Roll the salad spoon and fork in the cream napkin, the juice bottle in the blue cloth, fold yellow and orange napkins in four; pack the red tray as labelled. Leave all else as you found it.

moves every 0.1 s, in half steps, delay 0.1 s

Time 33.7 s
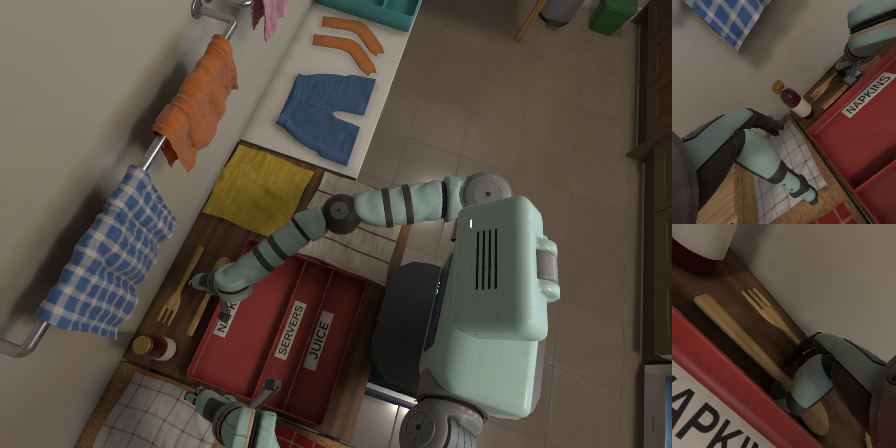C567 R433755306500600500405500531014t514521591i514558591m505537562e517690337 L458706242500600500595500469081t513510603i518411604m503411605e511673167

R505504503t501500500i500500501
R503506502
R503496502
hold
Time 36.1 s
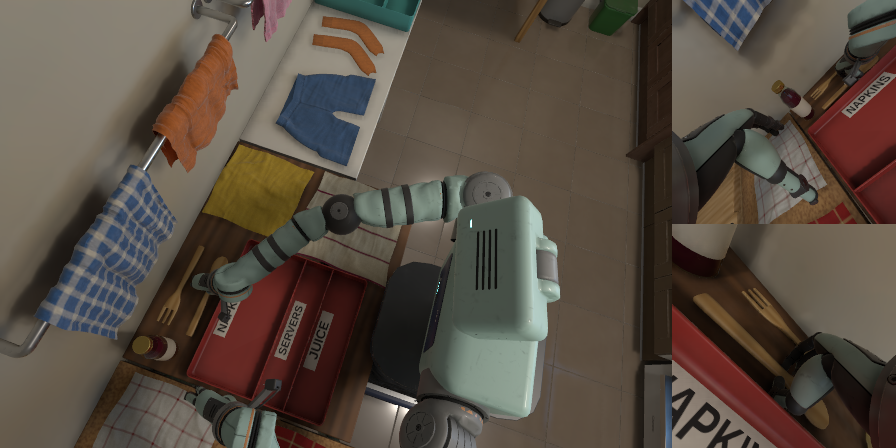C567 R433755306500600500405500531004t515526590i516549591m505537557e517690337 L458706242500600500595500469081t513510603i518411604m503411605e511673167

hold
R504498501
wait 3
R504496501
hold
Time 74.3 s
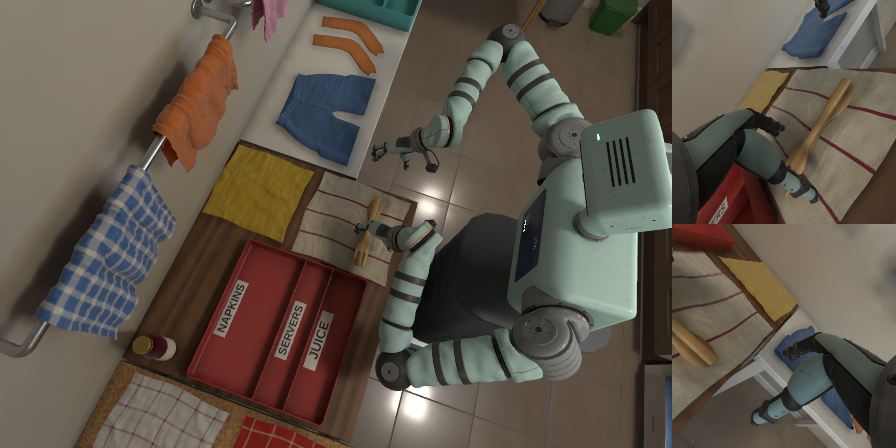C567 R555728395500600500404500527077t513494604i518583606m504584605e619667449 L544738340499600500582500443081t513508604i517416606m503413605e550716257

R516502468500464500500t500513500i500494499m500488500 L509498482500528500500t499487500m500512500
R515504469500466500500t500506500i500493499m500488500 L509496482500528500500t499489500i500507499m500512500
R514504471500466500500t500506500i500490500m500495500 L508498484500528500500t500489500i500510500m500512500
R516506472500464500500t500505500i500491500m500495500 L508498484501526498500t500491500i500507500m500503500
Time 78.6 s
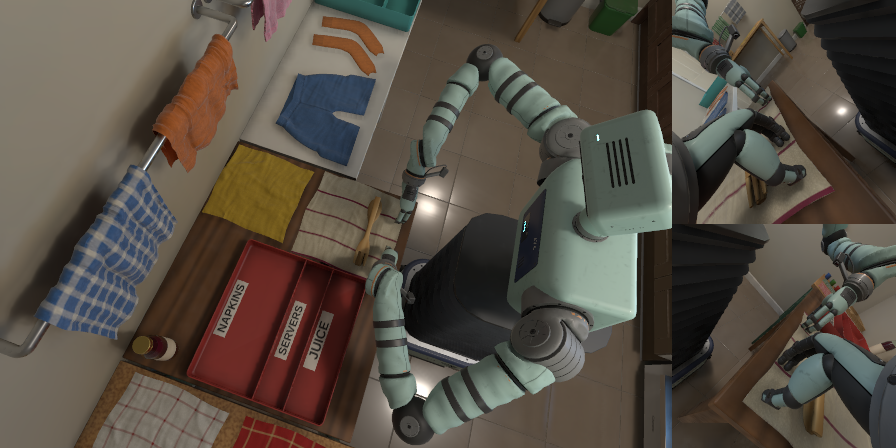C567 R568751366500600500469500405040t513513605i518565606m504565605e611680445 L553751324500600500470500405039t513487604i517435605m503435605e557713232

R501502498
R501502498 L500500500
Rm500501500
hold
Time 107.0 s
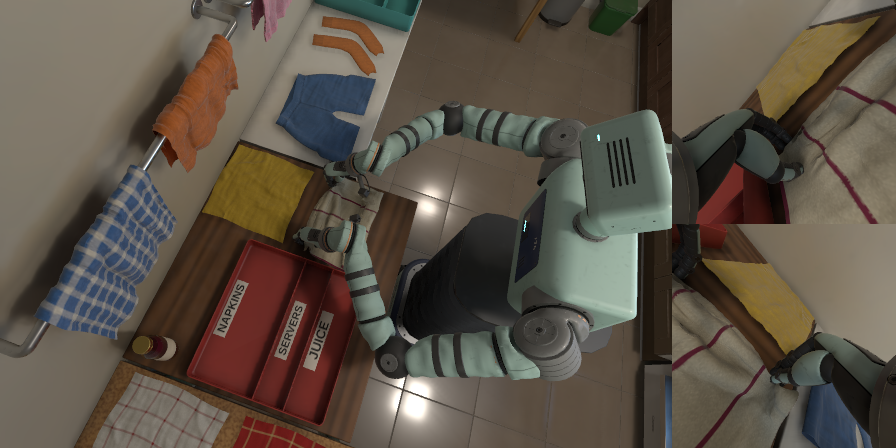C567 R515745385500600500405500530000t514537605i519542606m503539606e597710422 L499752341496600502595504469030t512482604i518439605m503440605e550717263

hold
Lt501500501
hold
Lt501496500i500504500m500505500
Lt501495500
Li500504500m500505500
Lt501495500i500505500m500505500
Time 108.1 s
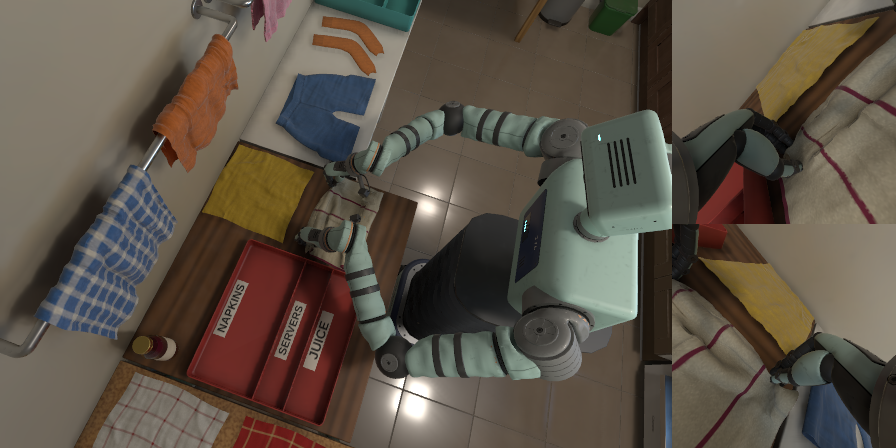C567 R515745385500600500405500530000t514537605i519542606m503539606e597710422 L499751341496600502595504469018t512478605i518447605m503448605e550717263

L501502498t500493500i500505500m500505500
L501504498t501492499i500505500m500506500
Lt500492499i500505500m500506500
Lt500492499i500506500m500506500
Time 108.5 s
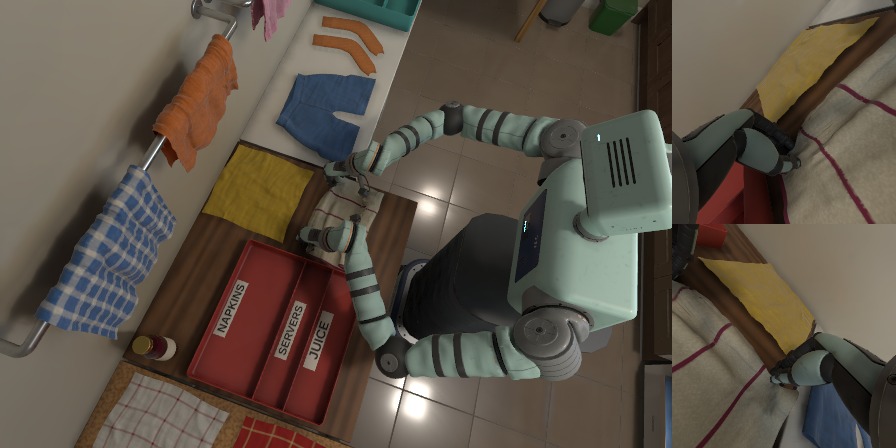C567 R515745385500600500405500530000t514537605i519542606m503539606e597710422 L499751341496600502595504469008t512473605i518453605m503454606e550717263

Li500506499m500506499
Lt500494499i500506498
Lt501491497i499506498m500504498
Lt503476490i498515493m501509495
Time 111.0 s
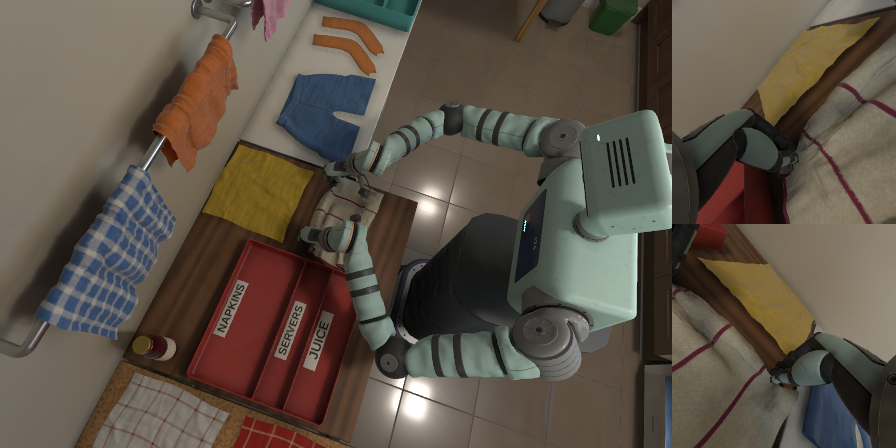C567 R515745385500600500405500530000t514537605i519542606m503539606e598710423 L499751341495600502595505469000t513468605i518458605m503461605e550717262

R515482495501502506500 L516466494501500503500
R519482493501502506500 L519468493501500506500
R520480492501500506500 L522470493501500506500
R522480493503500507500 L524472492501500506500
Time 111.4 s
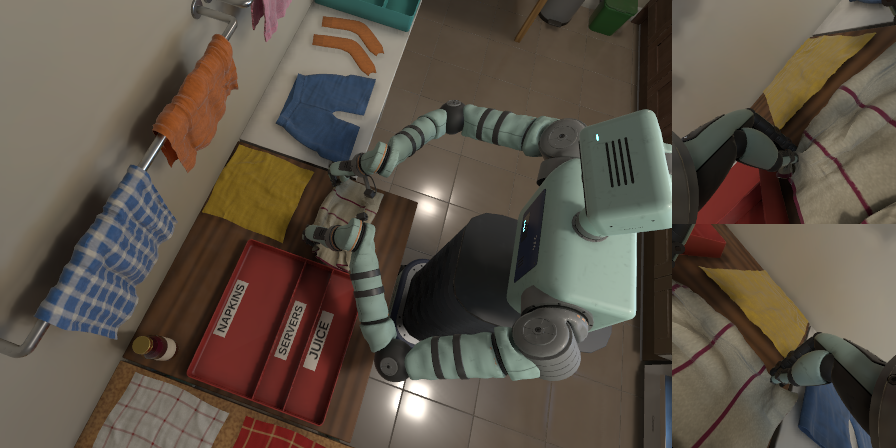C567 R518742384495600501405495531000t514537605i519542606m503539606e599710424 L503744339493600502595508469000t513468605i518458605m503461605e549717261

R524480492502500508500 L524474492501500506500
R527478492502500508500 L527476492501500506500
R530478491503500507500 L530476491501500506500
R533480490503500507500 L530478491501500506500
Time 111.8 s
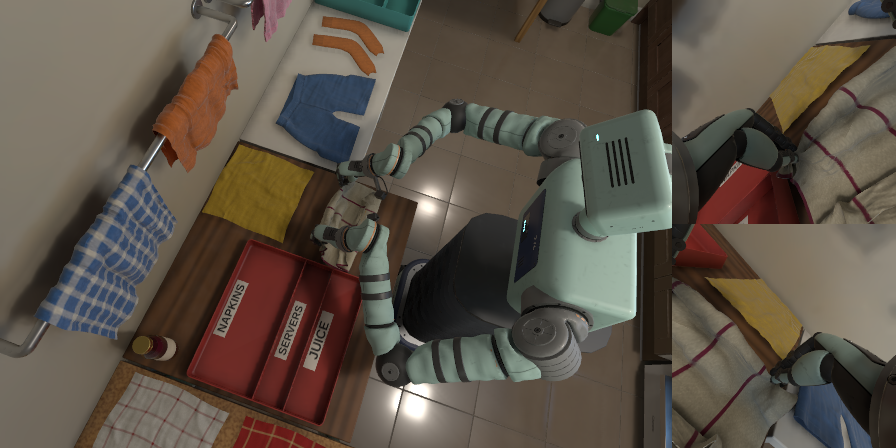C567 R523737382489599503406488531000t514537605i519542606m503539606e602711426 L508739338488599503594512469000t513468605i518458605m503461605e550718258

R534482489503500507500 L530482491504500505500
R531486489501500506500e509500508 L531484489503500507500e504504486
R531488489501500506500 L531488489501500506500
R531488489503500507500 L530490491501500506500
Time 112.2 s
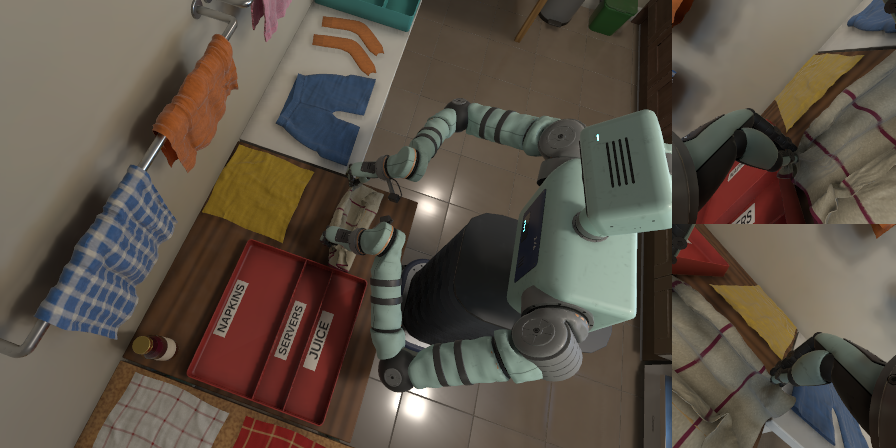C567 R529734380484599505406483531000t514537605i519542606m503539606e604712428 L514735336483598505594518469000t513468605i518458605m503461605e552719255

R531490489503500507500 L531488489502500508500
R534492489502500508500 L533490490502500508500
R534492489502500508500 L533490490503500507500
R534492489503500507500 L534492489503500507500
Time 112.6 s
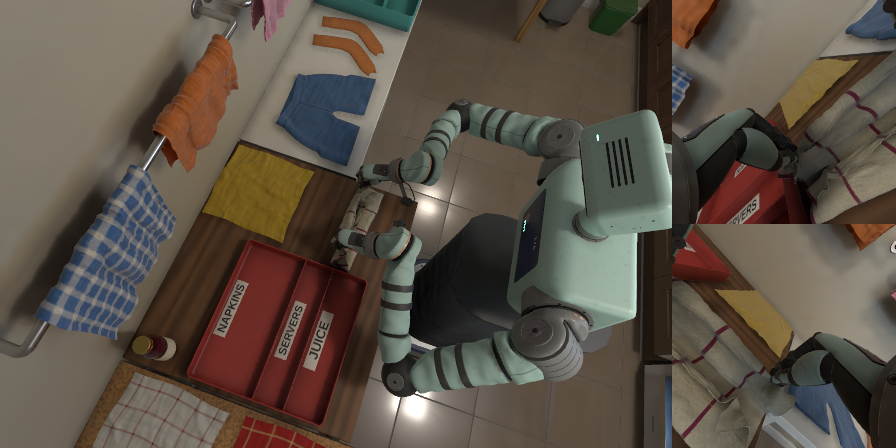C567 R536732378478597506408477530000t514537605i519542606m503539606e607715429 L521733334478597507592523470000t513468605i518458605m503461605e554722253

R535494487503500507500 L534494489503500507500
R535496487503500507500 L534494489502500508500e511510491
R533496490503500507500 L533496490500500507500e510508492
R520496494 L520496494501500503500
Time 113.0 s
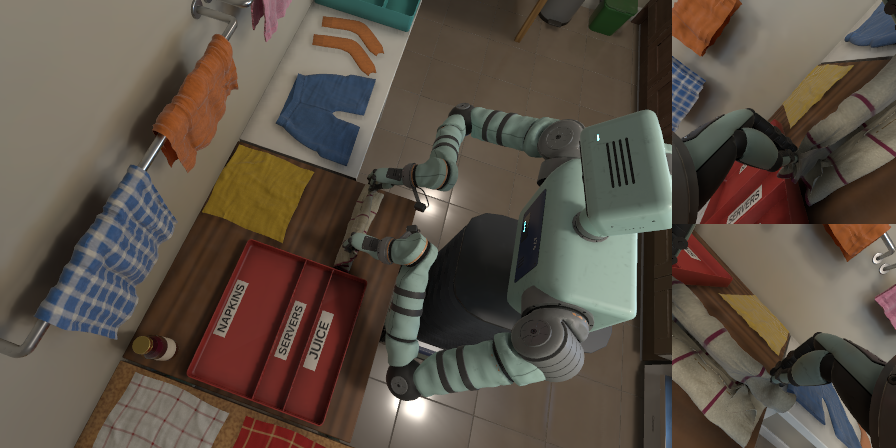C567 R543731376473596508409471530000t514537605i519542606m503539606e610718428 L528732331472596509591529470000t513468605i518458605m503461605e557725251

hold
hold
R501498498
hold
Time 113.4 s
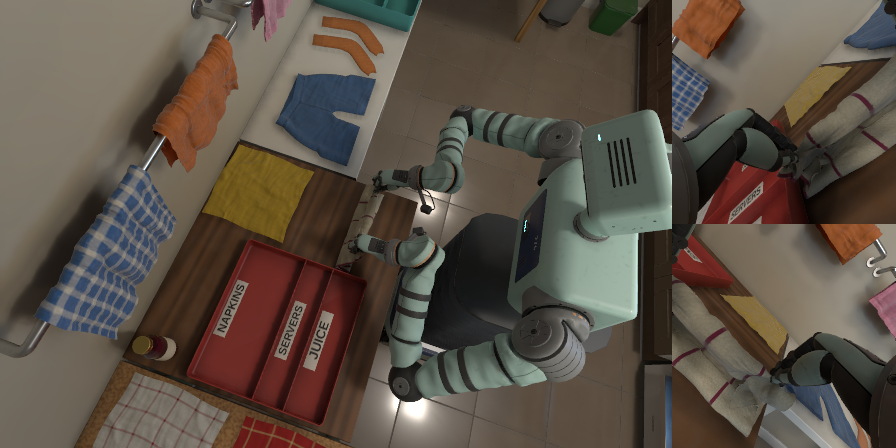C567 R546731375471595509409470530000t514537605i519542606m503539606e612719428 L530732331471595509591530470000t513468605i518458605m503461605e558726251

hold
R503498499501500503500 L504498498501500503500
R512502496503500507500 L511502495502500508500
R524506492504500512500 L519506493504500512500
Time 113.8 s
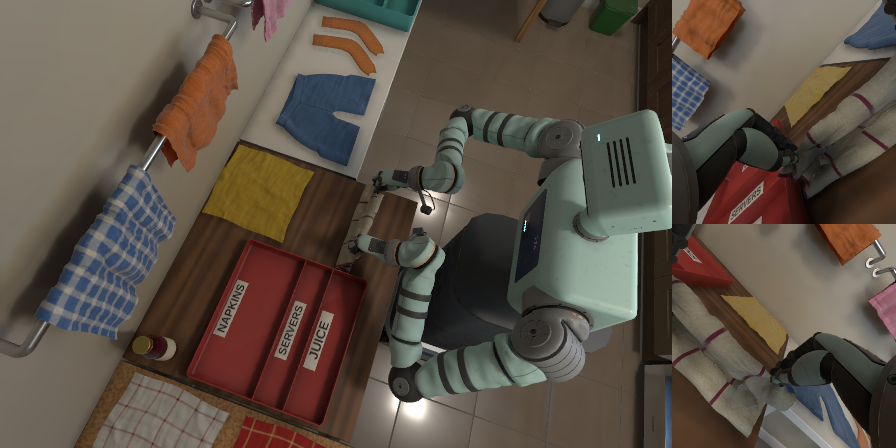C567 R546732375470595509410468530000t514537605i519542606m503539606e612720428 L530732330470595510590532470000t513468605i518458605m503461605e559726250

R527508492506500516500 L522508493506498513500
R525508490506500516500e514508504 L523508494505498515500
R525510490505500515500e512506503 L522510493505500515500
R524512492506500513500 L520512494505500515500
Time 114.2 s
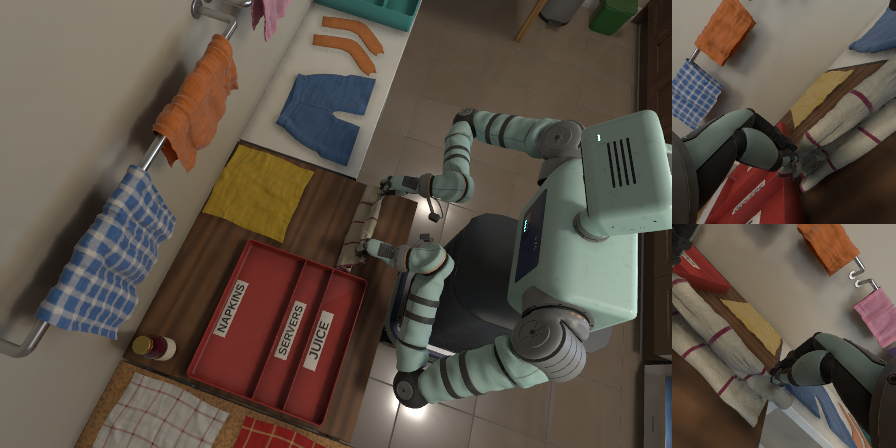C567 R550733373460591513414458528000t513537605i519542606m503539606e615722428 L534734329461591512587541472000t513468605i518458605m503461605e562728247

R523512494506500513500 L519512493505500515500
R524512492505500515500 L519512493505500515500
R524514492505500515500 L520512494506500513500
R523514491506500513500 L522512493506500513500
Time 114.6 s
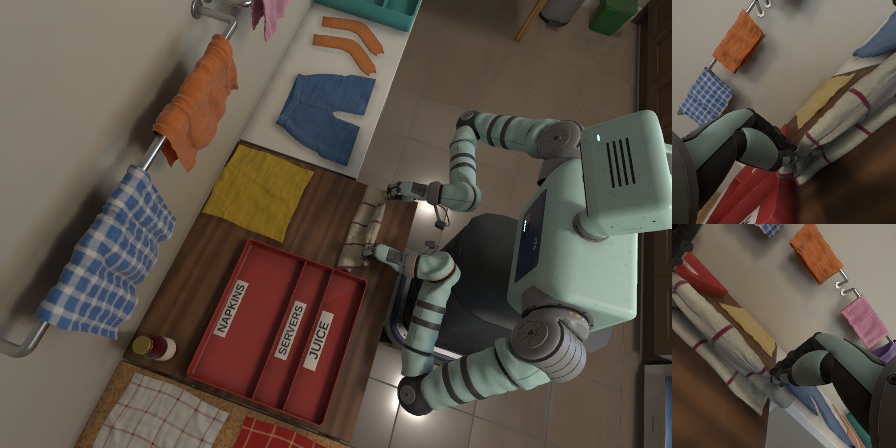C567 R556737372449585517420447526000t513537605i519542606m503539605e619725428 L538738328449585516581553474000t513468605i518458605m503461605e564729243

R524516492504500512500 L522514493503500514500
R524516492504500512500 L520516494503500514500
R520518494504500512500 L518518495506500513500e504498491
R516520494504500512500 L515518495504500512500
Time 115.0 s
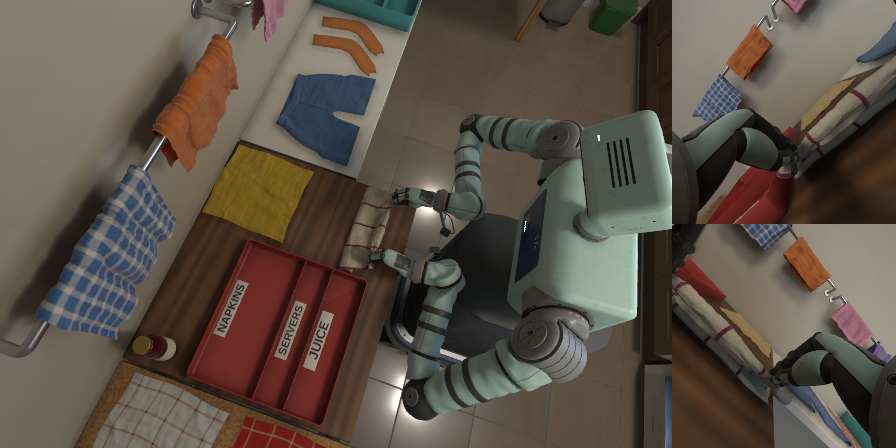C567 R560741370441579519425438524000t513537605i519542606m503539605e623728428 L542741327441578519575562476000t513468605i518458605m503461605e567731241

R509520497504500512500 L509518497504500512500
R506522499504500512500e499498502 L504522498504500512500
R503524499504500512500 L501522498503500509500
R500522500503500509500 L500522500503500509500
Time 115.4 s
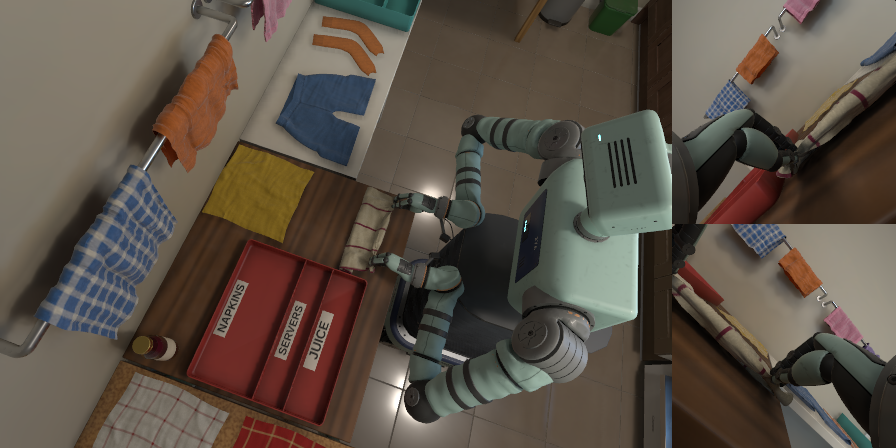C567 R562746370434572522432430522000t513537605i519542606m503539605e624728428 L543746326434572521568570478000t513468605i518458605m503461605e568731240

R501512498501500506500 L500512500
R503502499
hold
hold
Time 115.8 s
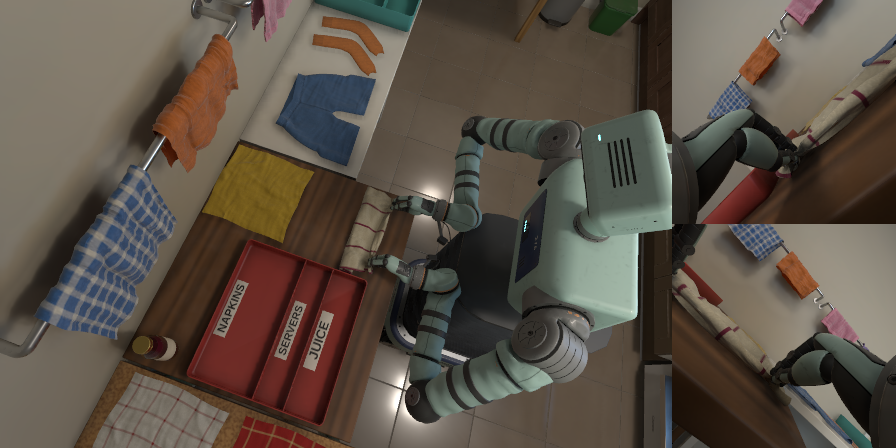C567 R562749370431569522434428522000t513537605i519542606m503539605e625729427 L543748326431569522566572479000t513468605i518458605m503461605e569731239

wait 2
Rt505539476i495473484
Rt504533481i496478487m501490493 L503498499t504468482i497521489m501509494
Rt501513493i498494496m501502497 Lt502485493i499506496m500498498
Rt500491499i500509500m500513500 Lt500503499i500491500m500488500
Rt500486500i500511500m500513500 Lt500508500i500487500m500485501
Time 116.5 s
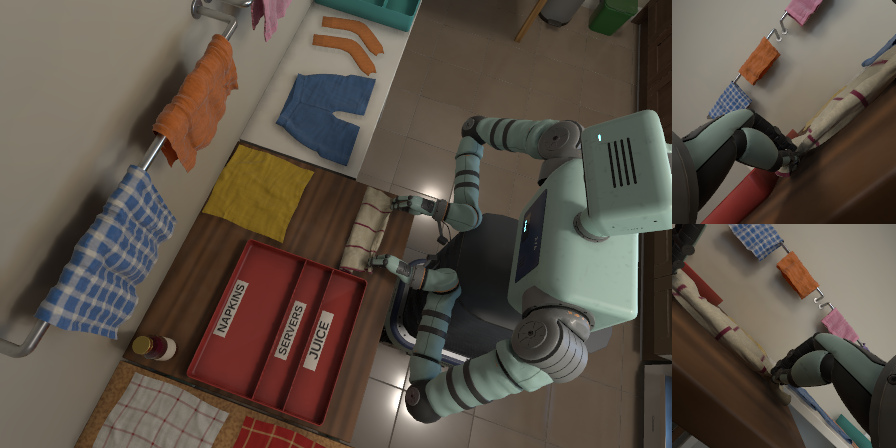C567 R562749370432569522434428522000t513538604i519544606m504542605e625729427 L543749326431569522566572479000t513467604i518457606m503459604e569731239

Rt501483500i499512499m500513500 Lt500511501i499487500m500485501
Rt500489500i499508500m500507500 Lt500508501i499492500m500493500
Rt500496500i499502500m500502500 Lt500503500i500498500m500498500
R503498499t500501500 Lm500501500
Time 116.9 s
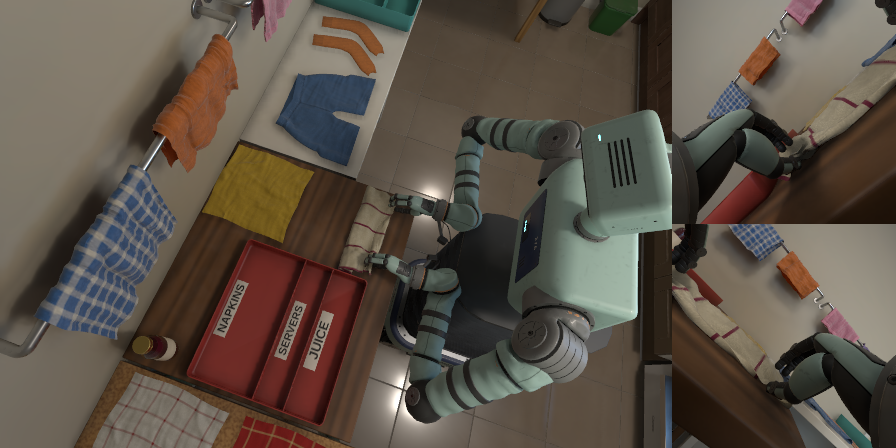C567 R562749370432569522434428522020t513523604i518556605m504556605e625729427 L543749326431569522566572479019t513476605i517444605m503444605e569731239

L503498499
Rt500501500
R503498499 L503498499
hold
R503498499 L504498501
hold
R503498499 L503498499
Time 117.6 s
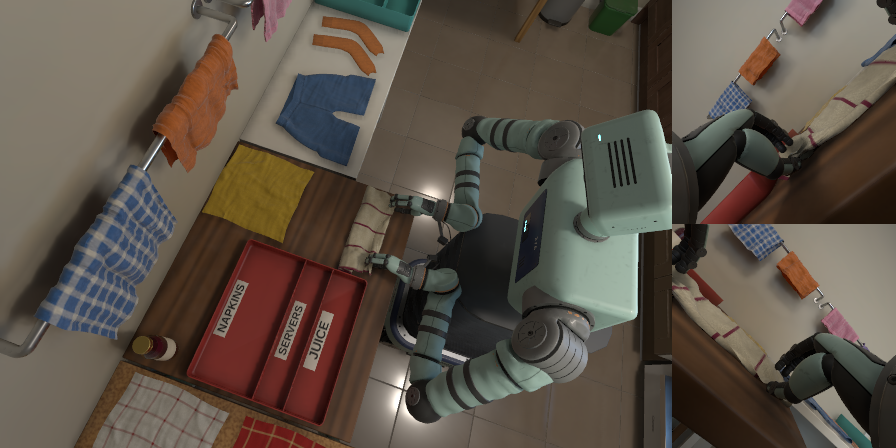C567 R562749370432569522434428522018t513524604i518554605m504555605e625729427 L544749326431569522566572479018t513476604i518445605m503445605e569732240

hold
hold
R509496497499500497500 L509496497499502497500
R519494493499498494500 L518494495498502496500
R520492494499498494500 L519492493498500496500
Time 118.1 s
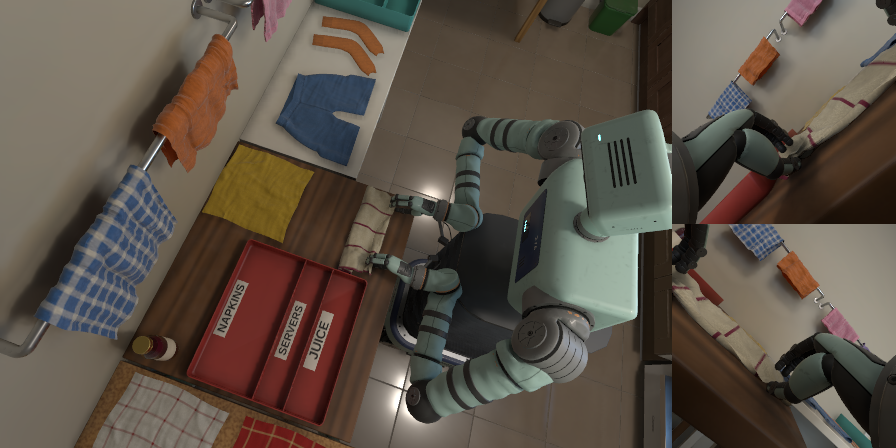C567 R563749370432570522433429522018t513524604i518554605m504555605e626729427 L544749326432570522567571478018t513476604i518445605m503445605e570732239

R518492495499500494500 L518492495499500494500
R512490496499500494500 L512490496499500494500
R507488497497500493500 L508488498497500493500
R503486502496500488500e496496502 L503486499494500487500e495498504
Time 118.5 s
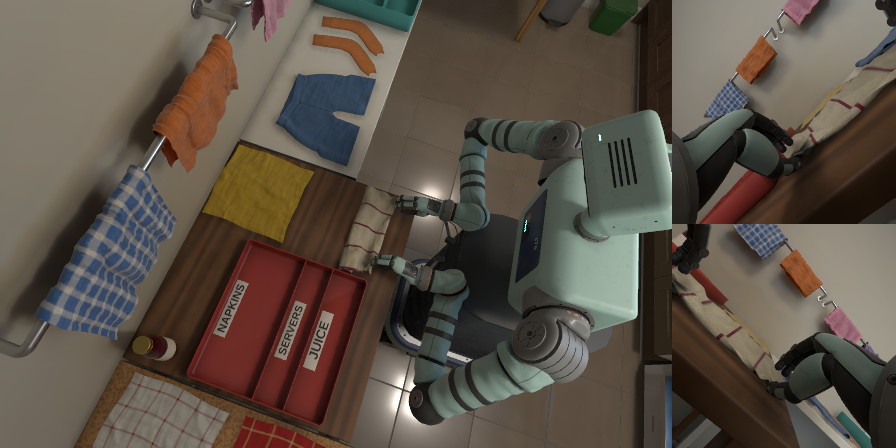C567 R566748368435573521430432522018t513524604i518554605m504555605e628730427 L548748325435573521569569477018t513476604i518445605m503445605e571733238

R503482507494500480500e496494507 L500482500494500480500e493498507
R501480513494500477500e501492510 L501478503494500477500e498504511
R503478514491500477500e519506503 L499476504493500478500e502510516
R504476512490500479500e597568451 L499476504493500478500e503510521
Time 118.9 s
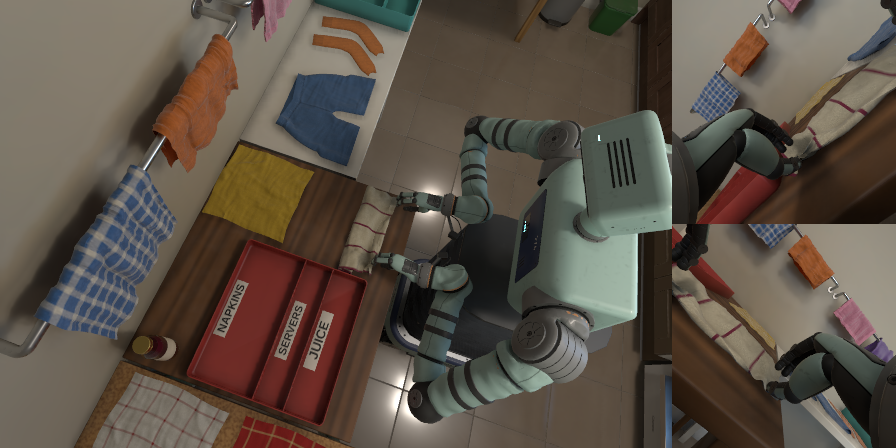C567 R567745370446582518421443525018t513524604i518554605m504555605e628729429 L548745325446582518578557474018t513476604i518445605m503445605e571733240

R503480514496500488500e637596408 L499474504493500481500
R503488517502502497500e597562422 L501478503494500487500
R503496507e538522465
hold
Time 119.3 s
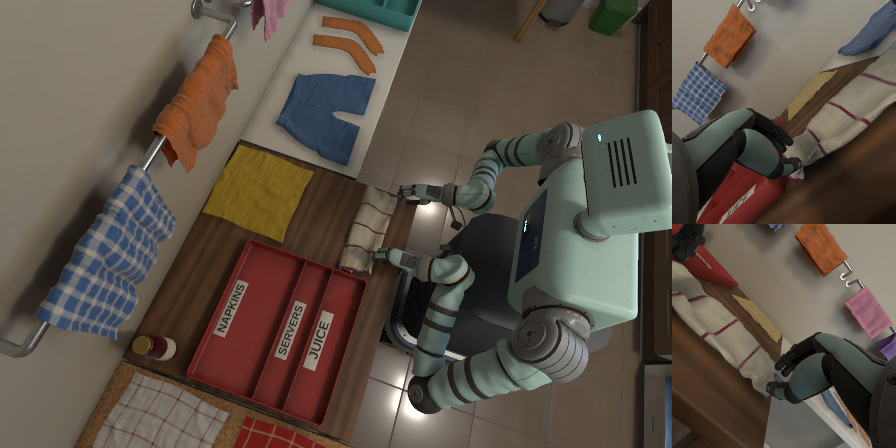C567 R568741373456589514415454527018t513524604i518554605m504555605e648743415 L548740326459590513585544472018t513476604i518445605m503445605e572735244

hold
R502498501 L502498501
R501496498498498499500t500494500i500506500m500506500e535522454 L500494507499500497500t500506500i500494500m500494500
R501494503499496497500t500488500i500512500m500511500e562536414 L491488521497500491500t500512500i500488500m500488500
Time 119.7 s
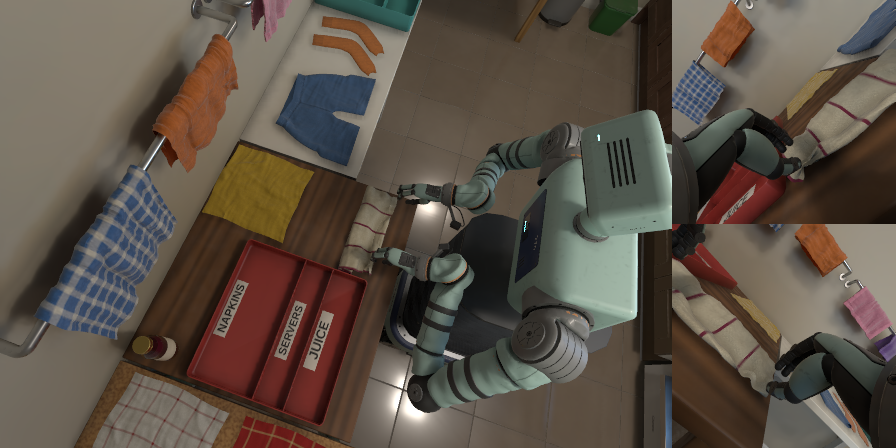C567 R567742373456588515416453527018t513524604i518554605m504555605e650744414 L548740326459590513586543472018t513476604i518445605m503445605e572736245

R503496507t500488500i500512500m500512500e542520444 L488488521498500489500t500517500i500484500m500484500
Lt500518500i500482500m500482500
L498496503
hold
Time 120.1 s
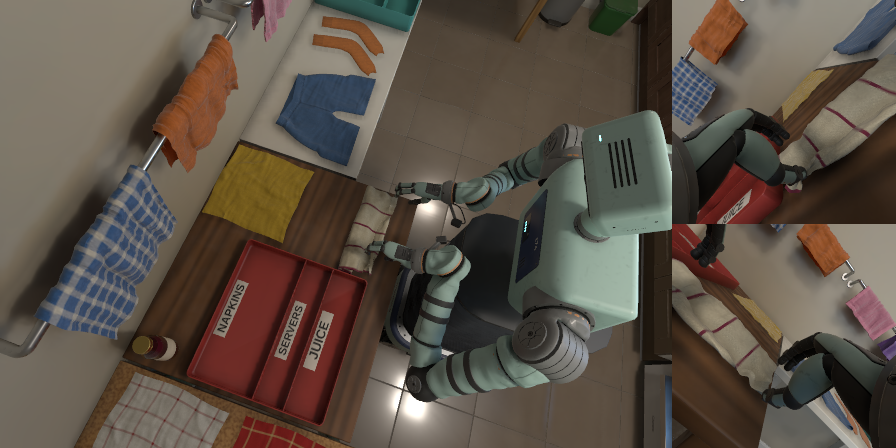C567 R568741374457589513415455525039t513514604i518565605m504565605e658749402 L546739330465593512588537471043t513488604i518432605m503433605e571737250

hold
R483494511499500494500 L495494511499500494500
R466492523498498489500 L487492523496498488500t500501500
R461492527496496488500 L484492528494498487500
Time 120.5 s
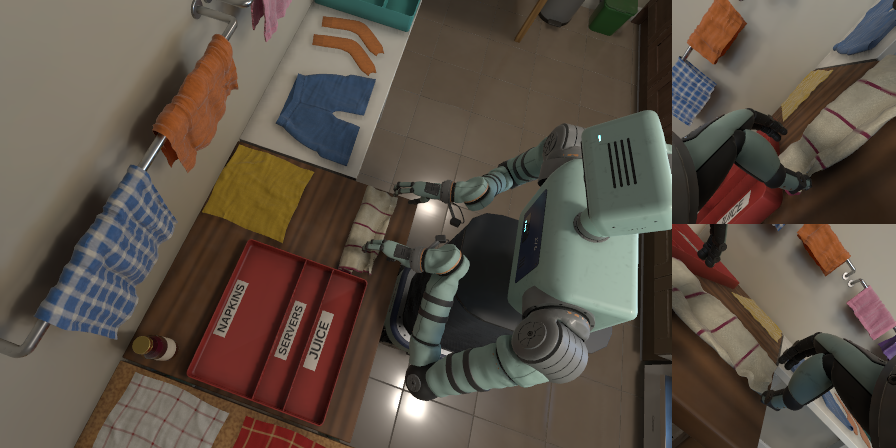C567 R566741375458590513414456526044t513511604i518567605m504568605e656749402 L546739331466593511589536471063t513498604i518423605m503423605e571737252

R462492528496496488500e453496505 L484492528496500488500
R466492526496498488500e453496505 L485492526496500488500
R470490523496498488500 L486494524496500488500
R475490524497496486500 L487494523496500488500
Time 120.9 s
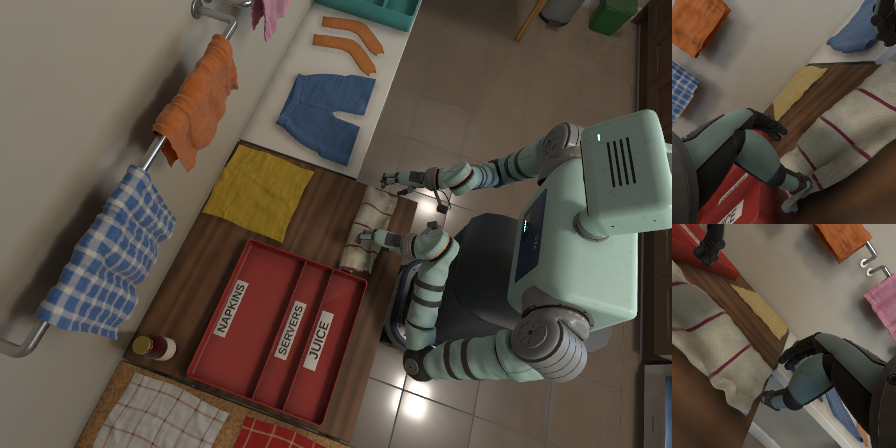C567 R557740381467594509409466525044t513511604i518567605m504568605e646748403 L542738337476597507592525470064t513499604i518423605m503423605e571738262

R479490525497496486500 L490494519496500488500
R485492523498498489500 L491494518496500488500
R491492521498494489500 L493496517496500488500
R498490521499486490500 L495496516498500492500e493492524
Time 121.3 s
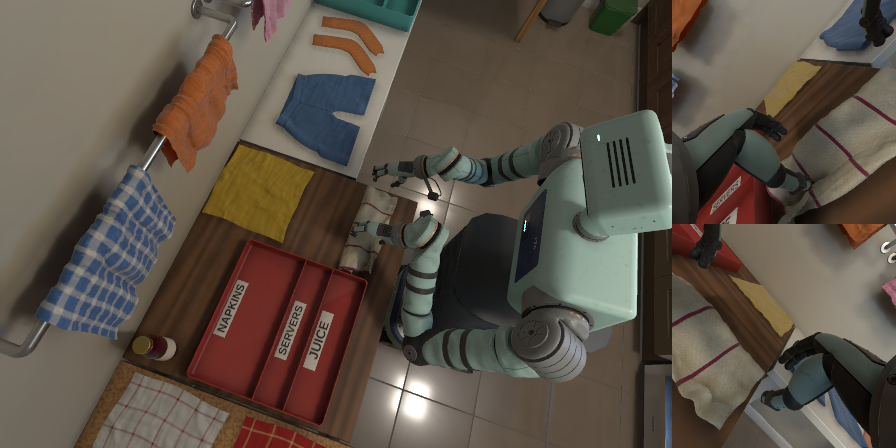C567 R552739386476597506406476523044t513511604i518567605m504568605e638748402 L539737342486599504594514470064t513499604i518423605m503423605e571739271

R501490520500478493500 L496498514499500494500e488490514
R502492518502472494500 L496498514
R504492519502472494500 L497500512499500497500
R504490519502472494500 L497500512
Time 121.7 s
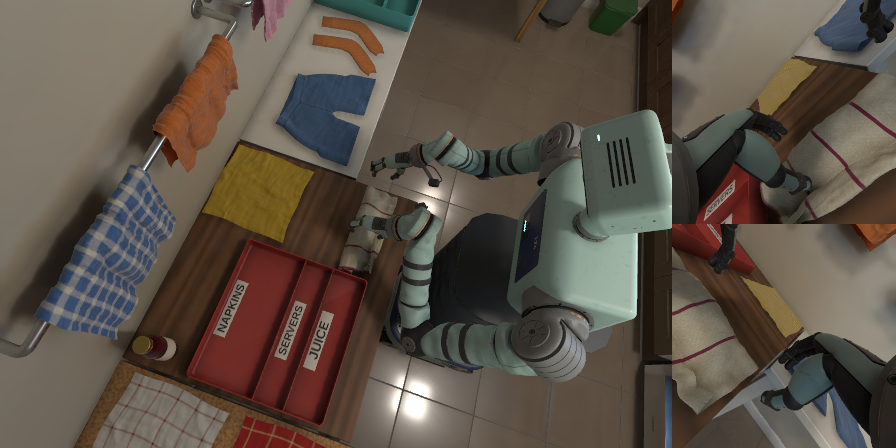C567 R552738391482598503402482507044t513511604i518567605m504568605e636745409 L538738345492600502595509469064t513499604i518423605m503423605e570737275

R503490521503472492500 L497500512499500497500e483486503
R505492522503474492500 L498502511e478482500
R506490520502474494500 L496504509499500497500e481484500
R505490522502472494500 L496504509499500497500e486490503
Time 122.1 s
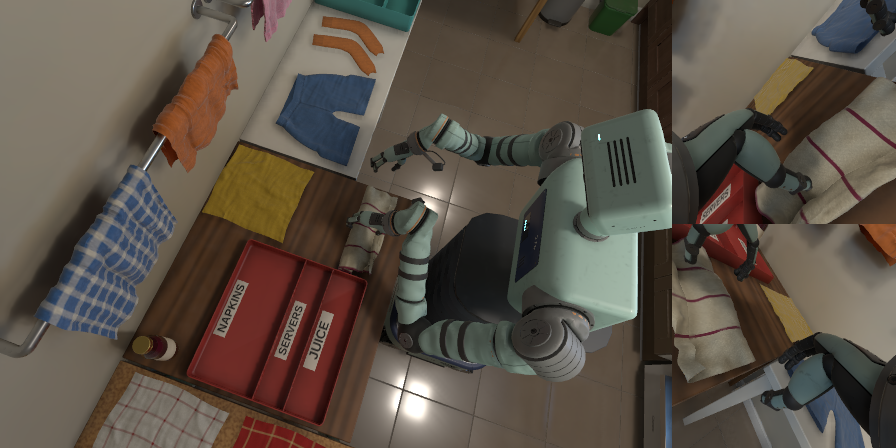C567 R553737395487599501402487488044t513511604i518567605m504568605e636740418 L537738348494600502595506469064t513499604i518423605m503423605e567735277

R505490522502472494500 L499504509499500497500e491492506
R506490523500472493500 L499506509499500497500
R506490523500472493500 L498506506499500497500
R507490522502474494500 L499506504499500497500
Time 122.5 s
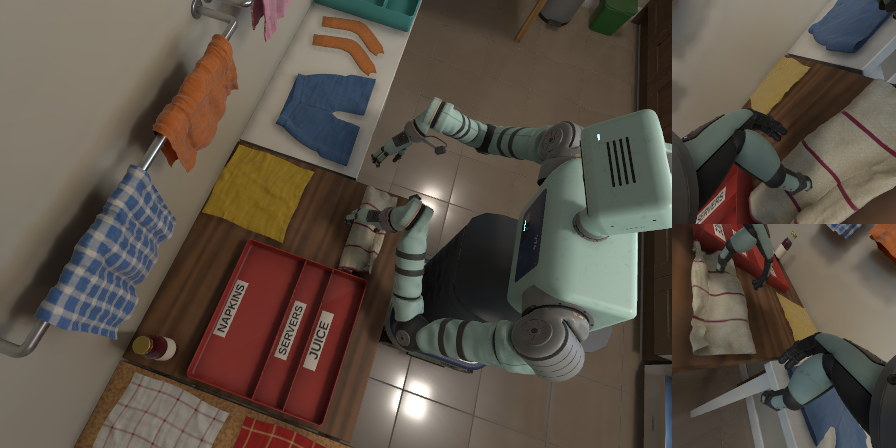C567 R554735401492600500407493465044t513511604i518567605m504568605e636734426 L536741351496600501595504469064t513499604i518423605m503423605e565733278

R509490523502474494500 L501508506499500497500
R508490524503472492500 L502510504499500497500
R508488524502474494500 L501508503499500497500
R506492513501486496500 L500504500
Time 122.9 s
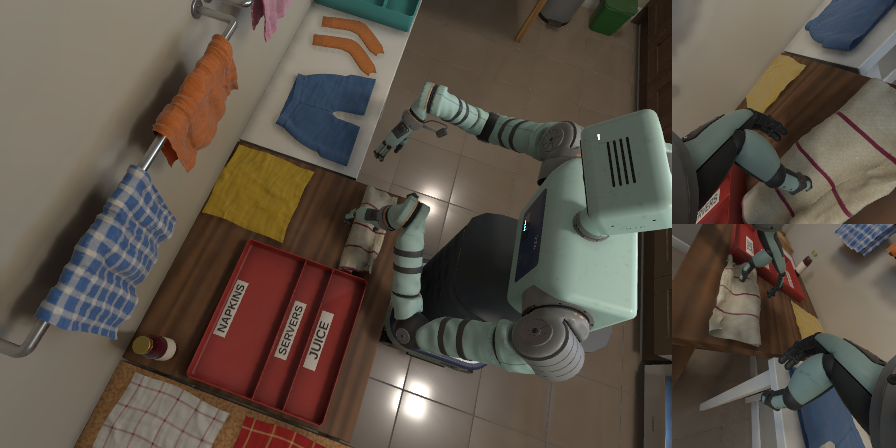C567 R556733407498600500416498446044t513511604i518567605m504568605e635728432 L536743352499600500595501470064t513499604i518423605m503423605e565733279

R503496502501496498500
hold
hold
hold
hold
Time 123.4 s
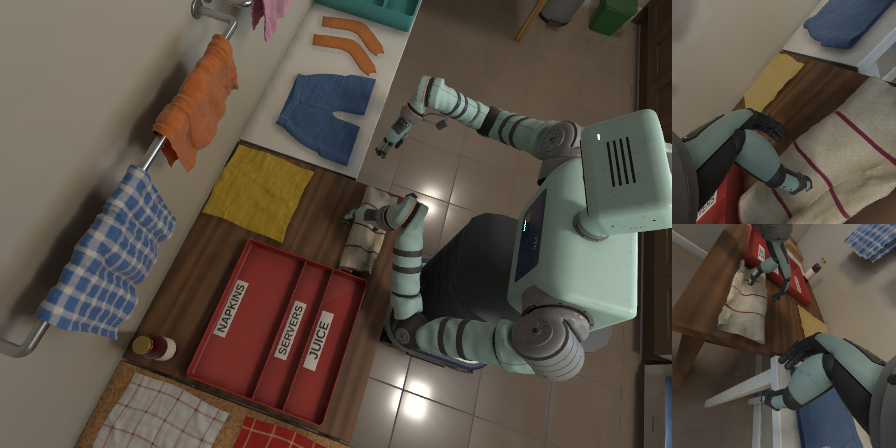C567 R557733409499600500420500440044t513511604i518567605m504568605e635726434 L536744353499600500595501470064t513499604i518423605m503423605e565733279

R501496496
hold
R501498496
hold
R501496498
